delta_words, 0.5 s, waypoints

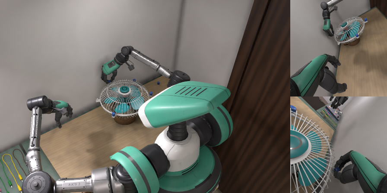R -171 964 1207, -10 98 18, -90 -1 -44, 7, tips 15 35 124, 23 59 126, 6 57 125, -11 43 56, -22 42 51. L -343 924 853, 0 100 0, -34 0 -94, 60, tips 15 -9 125, 24 -84 126, 7 -84 125, -10 -40 66, -21 -40 59. Base. Camera 1159, 2 67 75, 100 -4 0

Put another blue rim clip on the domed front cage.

R down 10 close 7t501511496i499493498m500496498r500500500l501499501 L right 0 open 1t500500500i500500500m500500500l500500500 B500500500
